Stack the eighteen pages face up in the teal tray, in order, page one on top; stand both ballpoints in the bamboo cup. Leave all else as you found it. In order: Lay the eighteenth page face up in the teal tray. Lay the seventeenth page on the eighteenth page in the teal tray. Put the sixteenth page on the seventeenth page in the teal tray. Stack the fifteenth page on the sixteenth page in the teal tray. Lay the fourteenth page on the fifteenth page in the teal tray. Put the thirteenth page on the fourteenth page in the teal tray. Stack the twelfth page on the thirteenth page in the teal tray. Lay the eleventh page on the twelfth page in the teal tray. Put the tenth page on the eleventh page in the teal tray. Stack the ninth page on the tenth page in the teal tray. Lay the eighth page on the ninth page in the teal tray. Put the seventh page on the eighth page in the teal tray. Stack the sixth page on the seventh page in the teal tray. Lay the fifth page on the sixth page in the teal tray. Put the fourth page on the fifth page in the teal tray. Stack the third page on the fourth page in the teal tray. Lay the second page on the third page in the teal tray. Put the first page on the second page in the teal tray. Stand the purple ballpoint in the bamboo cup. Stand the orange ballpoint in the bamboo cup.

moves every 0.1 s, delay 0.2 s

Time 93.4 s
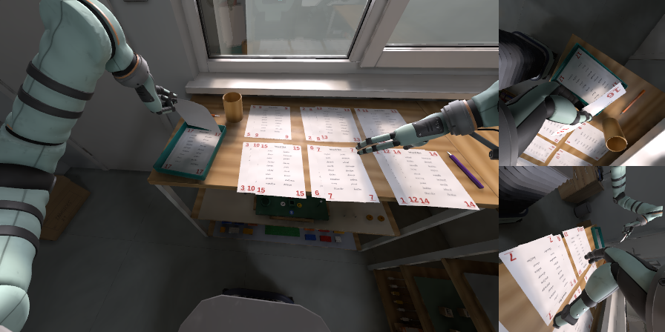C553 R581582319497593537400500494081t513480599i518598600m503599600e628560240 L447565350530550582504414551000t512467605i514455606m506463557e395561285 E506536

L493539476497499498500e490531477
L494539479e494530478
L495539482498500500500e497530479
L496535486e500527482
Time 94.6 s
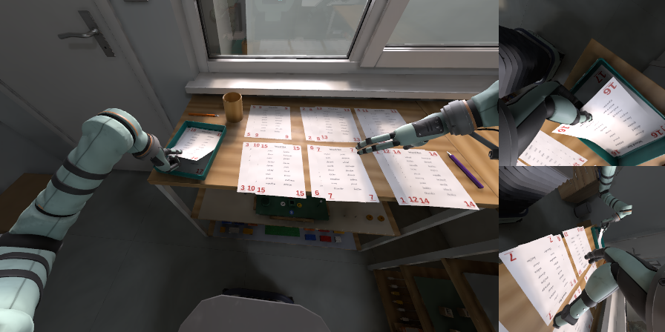C553 R581582319497593537400500494081t513480599i518598600m503599600e628560241 L442600333529553580498417556000t512467605i514455606m506463557e387588263 E506536

L501497505t501496499i501503499m500500501
L500496502t500504500i499495500m500500503
L500495501t500509499i499489500m500500505
L499495499t500510499i498486500
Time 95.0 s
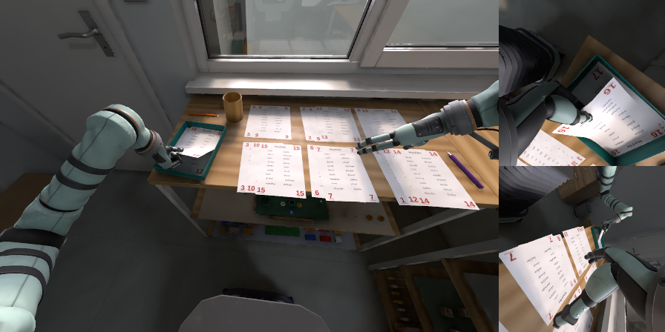C553 R581582319497593537400500494081t513480599i518598600m503599600e628560241 L442600335529554579498418557000t512467606i514456606m506463558e389587265 E506536

L497495492t500508499
L496495483i500496499
L495496479t500501500
L495495480
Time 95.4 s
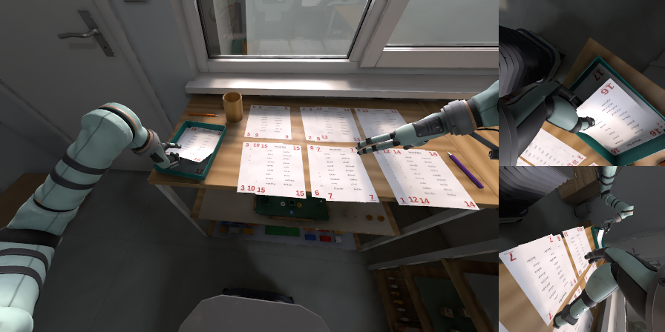C553 R581582319497593537400500494081t513480599i518598600m503599600e628560240 L442598333529553579498417556010t512476605i512443606m506463562e387586265 E506536

L496486487e493493497
L498477494
L500471498
L500468498
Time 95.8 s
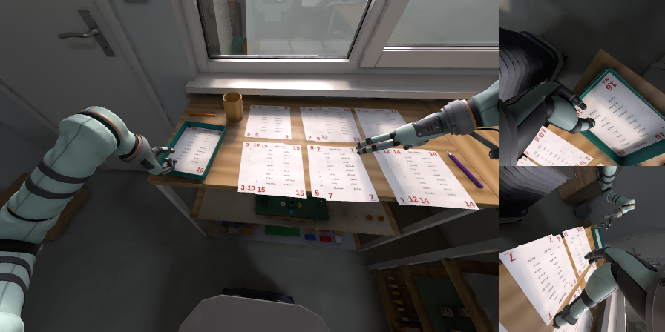C553 R581582319497593537400500494081t513480599i518598600m503599600e628560241 L440594327529553579498417556011t512477605i513444605m506463563e383583261 E506536

L499468498
L499470499
L500479500
L500488500
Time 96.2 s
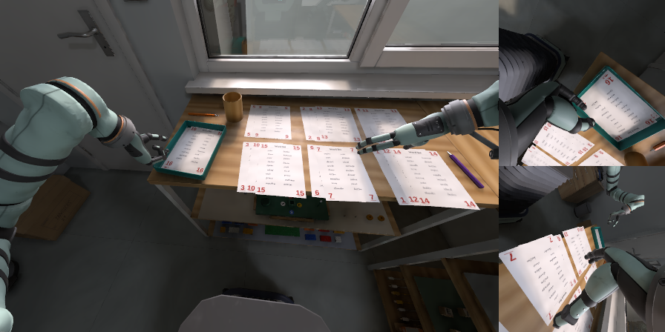C553 R581582319497593537400500494081t513480599i518598600m503599600e628560241 L440581326529554579498417556010t512477605i513444605m506463563e380571265 E506536

hold
hold
hold
R515499480504503500500 L521504492501499501500e511506512
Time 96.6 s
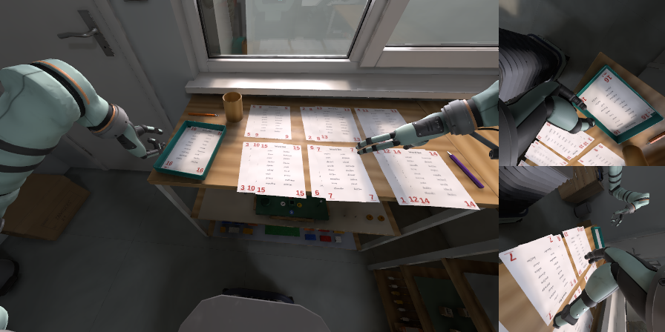C553 R581582319497593537400500494081t513480599i518598600m503599600e628560241 L440576326529554579498417556010t512477605i513444605m506463563e379566266 E506536

R530499462509506500500 L543510485502498502500e520506524
R535500455510507500500e515492433 L551510481502498503500e526503530
R534500456509507500500e507505437 L551511481501498502500e530502532
R530499460508506500500 L550512483501499502500e535502532
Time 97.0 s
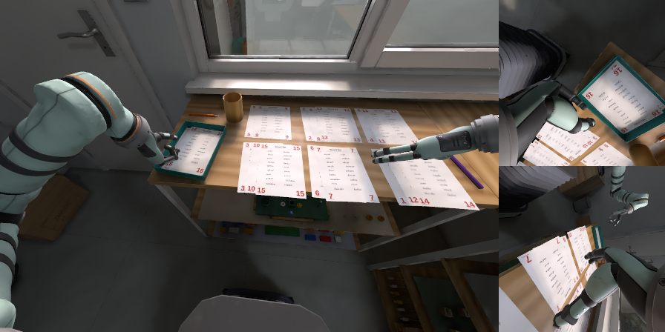C553 R590582309500589546400500500081t513480599i518598600m503599600e632558227 L452580323526553581499416555010t512477605i513444605m506463563e383567271 E506536

R526500466507506499500 L548513484501499502500e540502532
R519500476505504499500 L549513483501498502500e545502531
R511499486503502499500 L549513482500498502500e548501528
R505498493 L548512483500498502500e551499524
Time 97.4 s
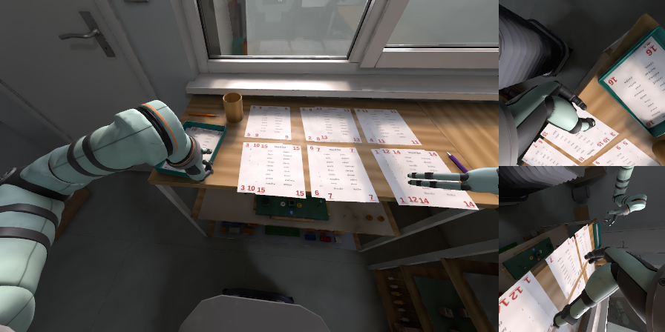C553 R602582294505583556400500509081t513480599i518598600m503599600e633564203 L474586316521552583501415553010t512477605i513444605m506463563e398567286 E506536

R500499497500501500500 L548512483501498502500e553500520
L548512482501499502500e555501515
R499498499 L549512482501499502500e556501510
L549512483501498501500e556502505
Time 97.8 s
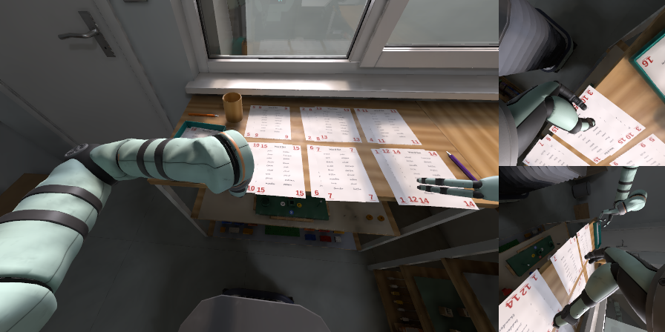C553 R604583292506582557401500511081t513480599i518598600m503599600e631567198 L496592308516551584503414551010t512477605i513444605m506463563e421566297 E506536

L548512483500498501500e555503499
L547512483500499502500e554505494
L546513484501499502500e551508489
L539516488500499501500e541514487
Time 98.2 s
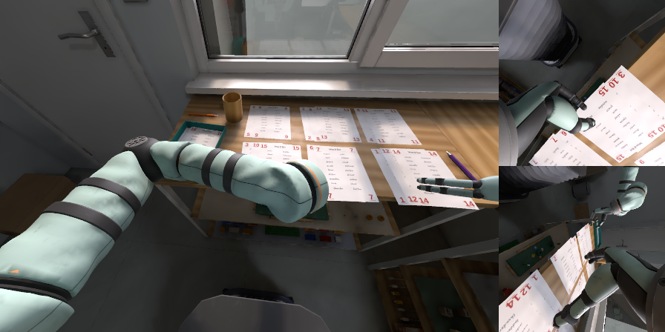C553 R604583292506582557401500511081t513480599i518598600m503599600e631567198 L517598301512550586504414550010t512477605i513444605m506463563e446565300 E506536

L529519494500499500500
L516523501
L506522506
L501516505
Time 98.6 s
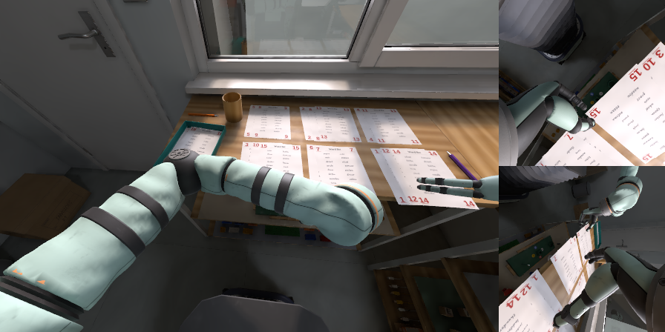C553 R604582292506582557401500511081t513480599i518598600m503599600e631567198 L533606298509549587506413549010t512477605i513444605m506463563e465569295 E506536

L500508503
hold
hold
L499499499
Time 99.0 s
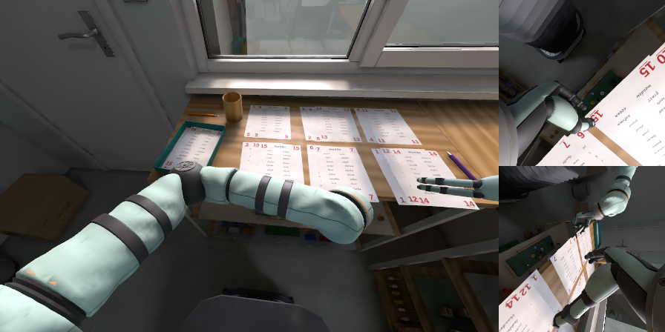C553 R604582292506582557401500511081t513480599i518598600m503599600e631567198 L534613300509550586505413549010t512477605i513444605m506463563e465576292 E506536

hold
L499499501t500496500i500502500
L500499508t500494500i500505500
L500500514
L499498510t500495500i500505500
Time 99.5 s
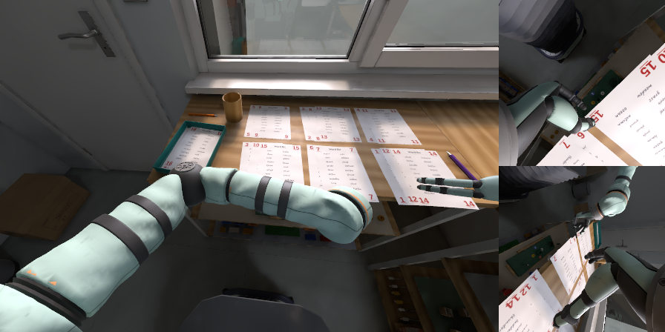C553 R604582292506582557401500511081t513480599i518598600m503599600e631567198 L534613300510550586505413549010t512476605i513445605m506463563e465576292 E506536

L499495503t500495500i500505500
L499493499500501500500t500495500i500505500
L499493498t500495500i501505500
L499494499t500494500i501506500
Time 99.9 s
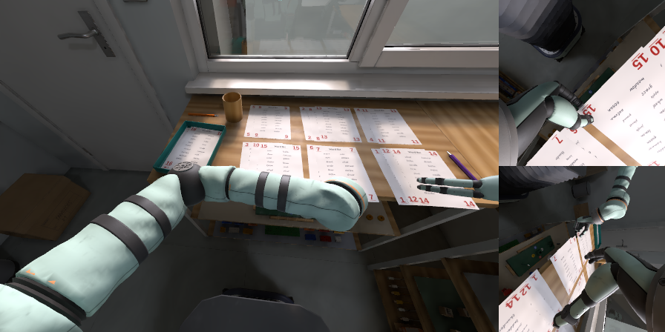C553 R604582292506582557401500511081t513480599i518598600m503599600e631567198 L535613304509550586505413549001t513470605i513450606m506463563e465576292 E506536

L499495500t500494500i501505499e502501499
L499495500t500493500i501506499e502501498
L499495500e502500499
L499496500
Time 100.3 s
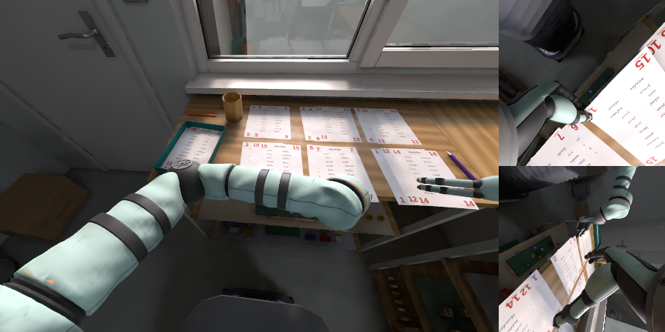C553 R604582292506582557401500511081t513480599i518598600m503599600e631567198 L535611304510550586506413550000t513465605i514455606m506463563e465576292 E506536

L499496501t500492498
L499494502t501490497i501506498m500500498
L499490501m500500497
L500478502
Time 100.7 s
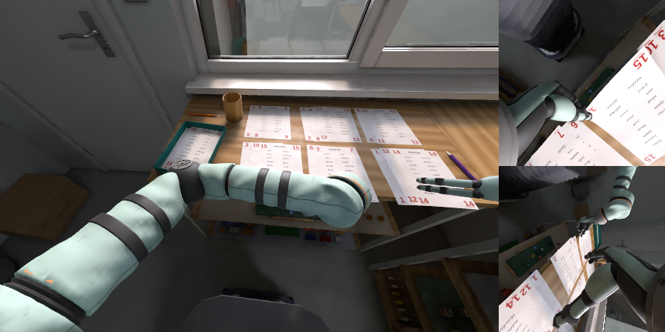C553 R604583292506582557401500511081t513480599i518598600m503599600e631567198 L535610305510550586506413550000t513464606i514455606m506463563e465575293 E506536

L500466504m500500497
L500459507
L500457510m500500498e503460508
L500455512
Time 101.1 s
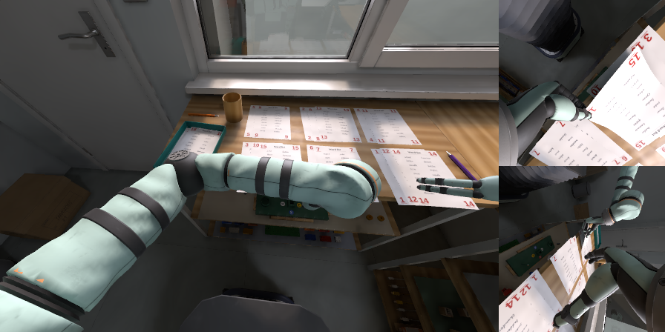C553 R604582292506582557401500511081t513480599i518598600m503599600e631567198 L535601306510550586506413550000t513463605i514455606m506463559e465568295 E506536

L501452513
L501452514
L500453514
L500453514
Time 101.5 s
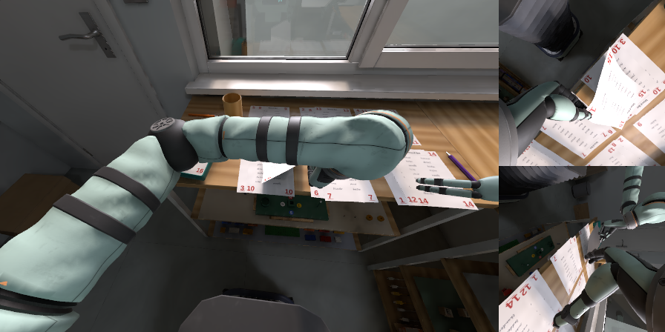C553 R604583292506582557401500511081t513480599i518598600m503599600e631567198 L536582312510550586506413550000t513463605i514455606m506463558e466551298 E506536

L501453513e507473496
L500456510e507476495
L500461508e507478494
L499472505e506484495
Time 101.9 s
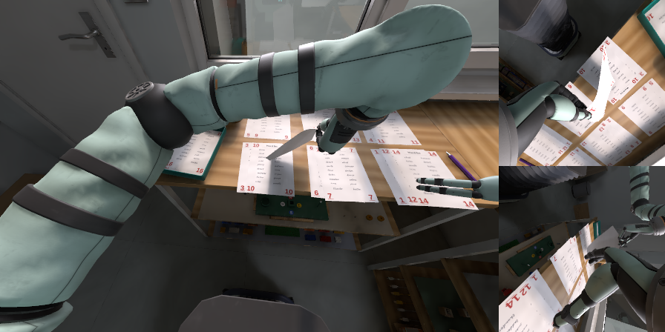C553 R604583292506582557401500511081t513480599i518598600m503599600e631567198 L537561318510550586506414550000t513463605i514455606m506463558e467537297 E506536

L499485502e505493497
L499493500e503499499
hold
L498499499
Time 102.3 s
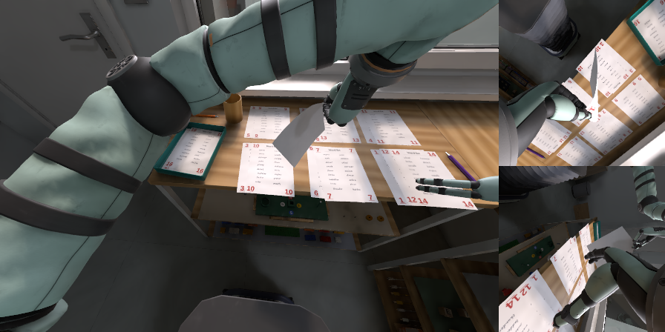C553 R604583292506582557401500511081t513480599i518598600m503599600e631568198 L537550321510550586506413550000t513463605i514455606m506463558e469530295 E506536

hold
hold
hold
hold
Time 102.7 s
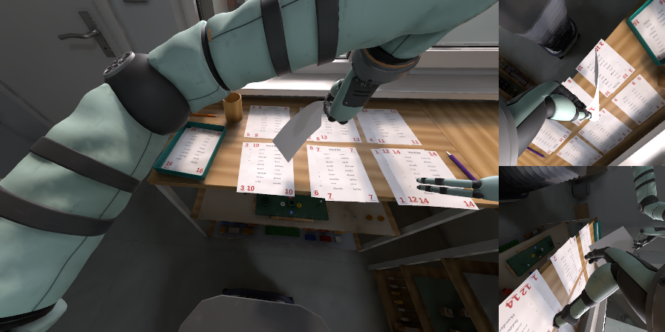C553 R604583292506582557401500511081t513480599i518598600m503599600e631567198 L537549321510550586506413550000t513463605i514455606m506463558e468529295 E506536

hold
hold
hold
hold
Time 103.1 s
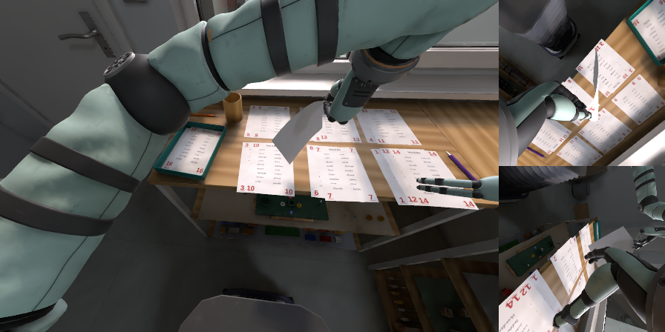C553 R604583292506582557401500511081t513480599i518598600m503599600e631567198 L537549321510550586506413550000t513463605i514455606m506463558e468529295 E506536

hold
hold
hold
L478498508
L456498517500501500500
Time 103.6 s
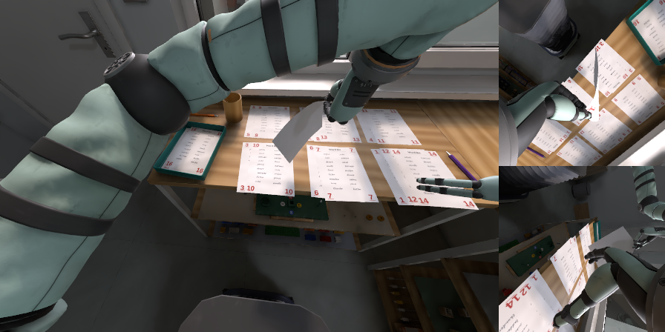C553 R604583292506582557401500511081t513480599i518598600m503599600e631567198 L537549321510550586506413550000t513463605i514455606m506463558e468529295 E506536

L448499520500502500500
L448499520500503500500e456513510
L450498519e458515507
L450498519500502501500
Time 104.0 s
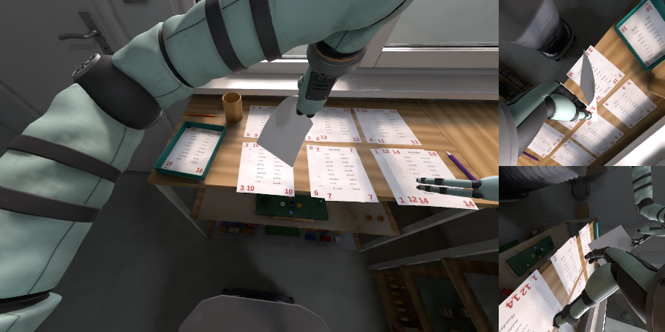C553 R604583292506582557401500511081t513480599i518598600m503599600e631567198 L522549327512550586506413549000t513463605i514455606m506463558e454531299 E506536

L450498520500502501500
L449498520500502500500
L449499520500502500500
L449498520500502501500e463509493
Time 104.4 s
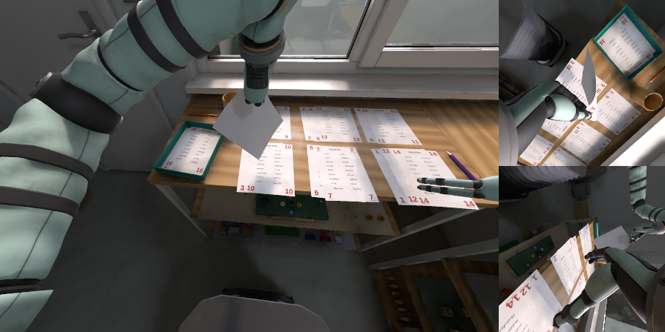C553 R604582291506582557401500511081t513480599i518598600m503599600e631567198 L501548336515550586509413549000t513463605i514455606m506463558e434536301 E506536

L450498519500502501500
L451499519500502500500
L452498519
L455498517500501500500
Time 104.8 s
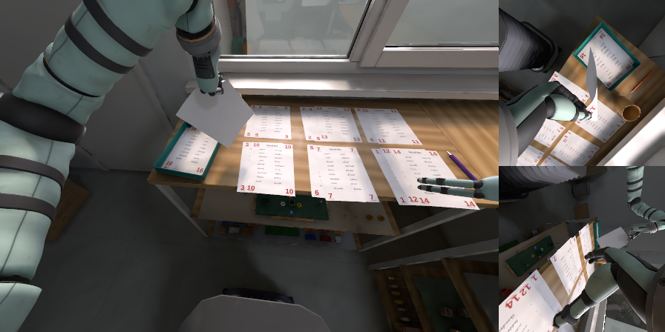C553 R604582291506582557401500511081t513480599i518598600m503599600e631567198 L479548345518550585511413549000t513463605i514455606m506463558e417541298 E506536

L460499515
L466500512
L473502507500500501500e493512496
L480506502e494514496
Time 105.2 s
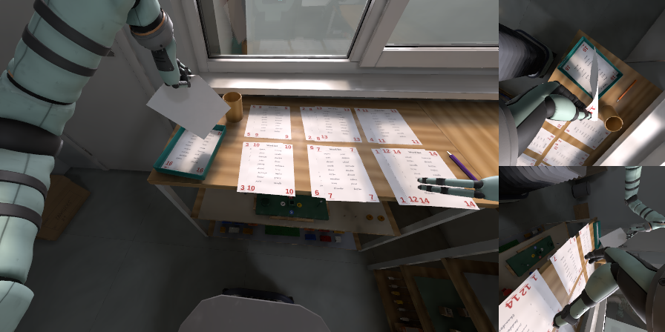C553 R604582291506582557401500511081t513480599i518598600m503599600e631567198 L459548353520550584511414549000t513463605i514455606m506463558e407545294 E506536

L488515493501500500500e490516494
L495522484
L500527476
L503529470
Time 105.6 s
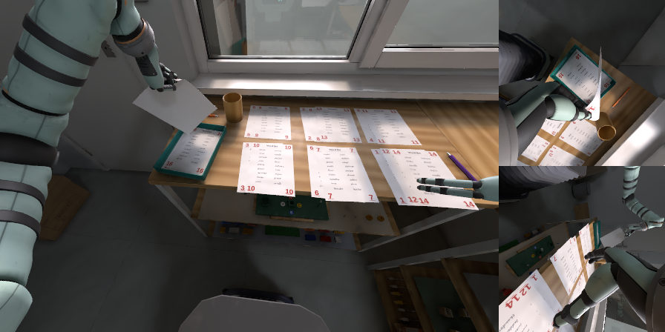C553 R604583292506582557401500511081t513480599i518598600m503599600e631567198 L451553355521550584512413549000t513463605i514455606m506463558e402551291 E506536

L505532466499500500500
L507534466
L507538469498500500500e494526488
L507542473e497531489
